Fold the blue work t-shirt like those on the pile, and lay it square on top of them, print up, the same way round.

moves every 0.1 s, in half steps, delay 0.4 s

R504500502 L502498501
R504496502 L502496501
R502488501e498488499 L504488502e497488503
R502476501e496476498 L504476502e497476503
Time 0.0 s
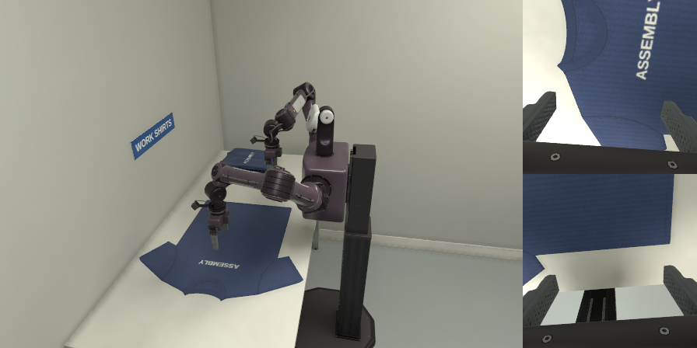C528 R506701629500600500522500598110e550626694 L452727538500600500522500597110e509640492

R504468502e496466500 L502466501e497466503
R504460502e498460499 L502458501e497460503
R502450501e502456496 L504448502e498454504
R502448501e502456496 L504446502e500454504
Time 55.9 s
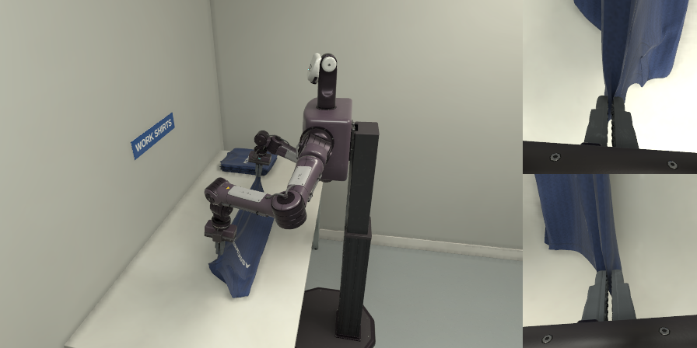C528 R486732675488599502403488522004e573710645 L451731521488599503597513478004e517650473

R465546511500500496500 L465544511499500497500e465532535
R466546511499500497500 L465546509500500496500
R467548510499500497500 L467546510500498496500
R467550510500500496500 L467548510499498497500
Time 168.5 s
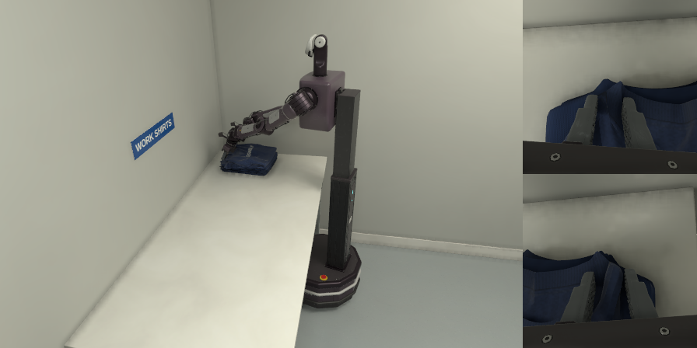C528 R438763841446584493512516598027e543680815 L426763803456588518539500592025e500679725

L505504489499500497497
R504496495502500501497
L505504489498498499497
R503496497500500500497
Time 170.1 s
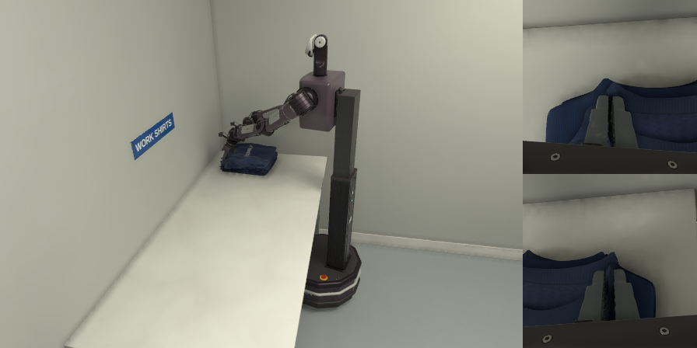C528 R438763841447584492512517598008e542679815 L426763803456588519539500592003e500679724

R508498497502502501500 L504504491501498498490
R513490495500508500500 L508494488505492502500
R520482494501514498500 L515482487511486505500
R524474491502512501500 L520472489513490506500
R525470487500504504500 L525468489508496506500
R526468490502500505495 L525470489505500504500
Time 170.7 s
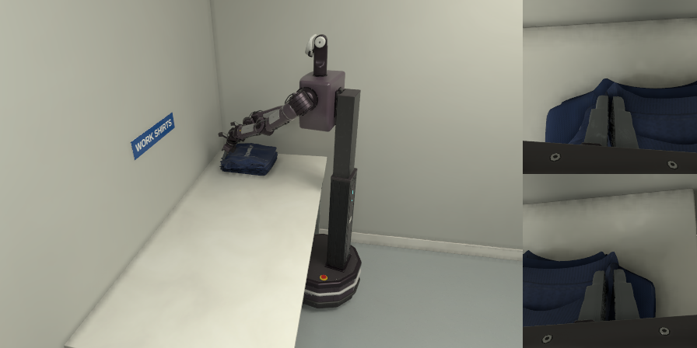C528 R438762841446584493513516598008e543680815 L426763803456588519538499592004e500679725

R526468492502500505500 L524470491503502503500
R526466492502500505500 L524468491504502506500
R526464492502500505500 L524464491504502506500
R527462493504502506500 L525462489504502506500
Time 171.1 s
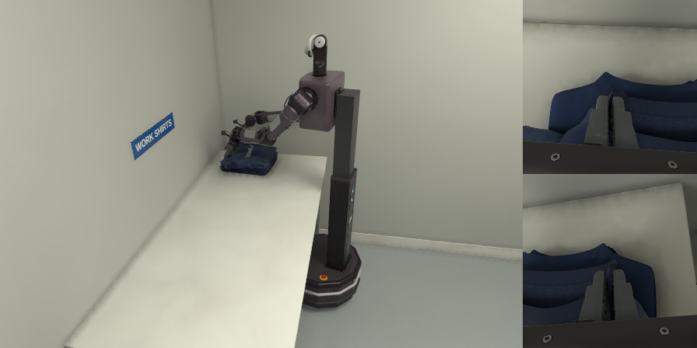C528 R443757840445583497519516597008e554691813 L431757801452585522533494594003e501690713

R528460491503502508500 L526460490504504506500e496506470
R526458490503500508500 L526458490506504507500
R524456491503500508500e526510501 L523458488506502507500
R523454493503500508500 L522456490506502507500
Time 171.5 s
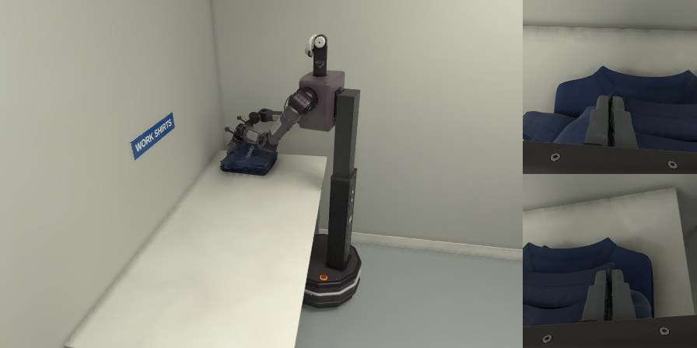C528 R448750839441581499519515597004e562698811 L436750800449582526534492594003e503694705

R521452492503500508500 L519452491505502509500
R519450491504500511500 L517450492504502511500
R515448491504502511500 L515448491504502511500
R513446490504502511500 L510446491506502511500
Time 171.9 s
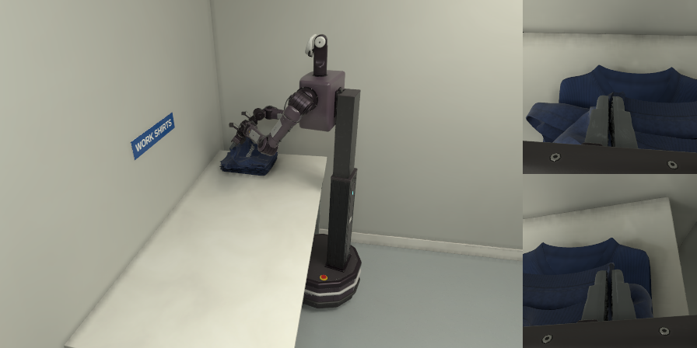C528 R454740837437577502519514597004e571702810 L441741798445578530537490592003e502696697

R511444490506500511500 L509444491506502511500
R511444490505500513500 L509442491506502511500
R511442490505502513500 L509442489505502513500
R509438489507502514500 L508440486506502516500
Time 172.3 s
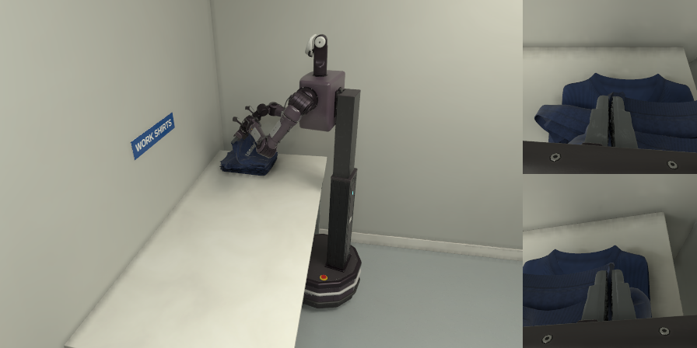C528 R457729836431572504519513597004e576704808 L445730797440573534539490591003e501696691

R508438486507502514500 L507438485506502516500
R507436485506502516500 L506436487506502516500
R506436487506502516500 L506436487506502516500
R506434487506502516500 L504434486506500516500
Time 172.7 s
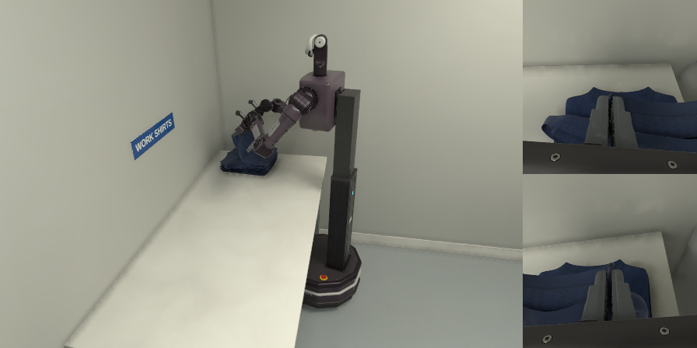C528 R459717834424565508519511598004e580706806 L446717795434565538542490590003e497694686

R504432486506502516500 L501434487506500516500
R503432488506502516500 L500434489504502515500
R502434490506502516500 L500432489504502515500
R500432489507500514500 L500432489507502514500
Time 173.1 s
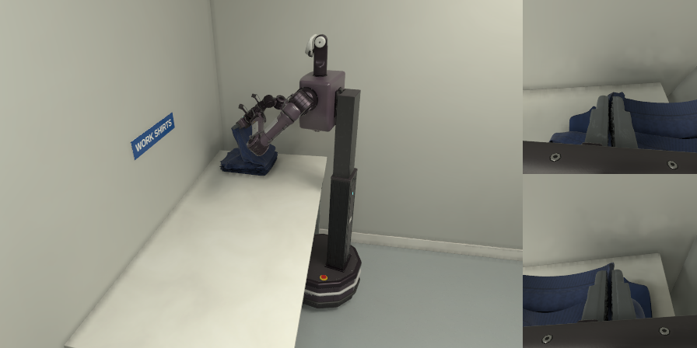C528 R461703831417555512520508598004e584706805 L447703792427555542544491589003e490688680

R500430489507500514500 L499432488505502513500
R500430489506502516500 L499432488504500515500
R500430489504502515500 L500430489504500515500
R500430489505500513500 L500430489505502513500
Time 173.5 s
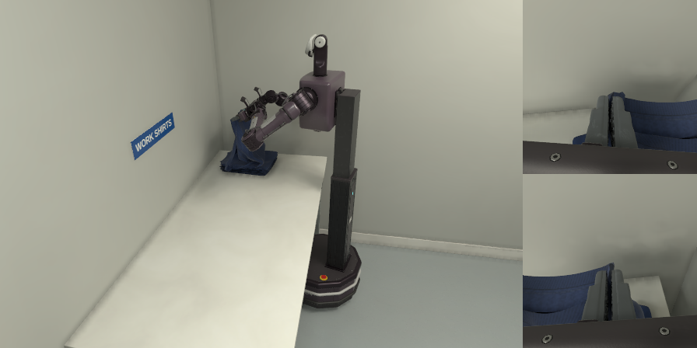C528 R461689829412545515520506598004e585707806 L447689790422544545546492588003e483679678

R501430487507500514500 L500432489505502513500
R500432489505502513500 L500432489507500514500
R500430489505502513500 L500430489505500513500
R501432492505500513500 L500432491503500512500
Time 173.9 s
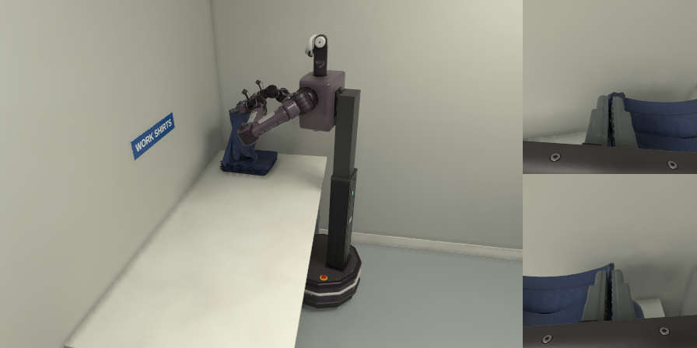C528 R460673827408534518520505598004e583706807 L447674788418534547548494588003e478671676

R502432495505500513500 L500432491503500512500
R502432495504500511500 L501432494505502513500
R502432495504500511500 L502434495503502512500
R502432496504500511500 L502434496504500511500
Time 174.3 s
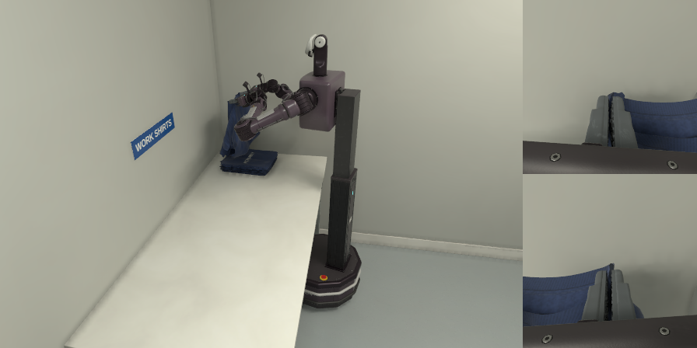C528 R460659824405524519521503598004e578705808 L446659786416524548549495587003e475664674

R503434497504500511500 L503434497505500509500
R503436499504500511500 L501436498503500508500
R500436500503500508500 L500438500502500510500
R500438500503500508500 L500438500502500510500
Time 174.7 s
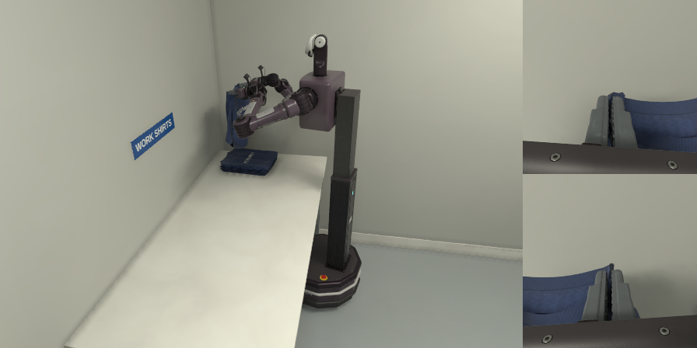C528 R460644823403515520521502598004e572702809 L446644785415515550550497587003e474660674

R500440500503500508500 L499440497503500508500
R500440500503500508500 L498442499503500508500
R498440499503500508500 L498442499503500508500
R498444499504500506500 L498444499503500508500
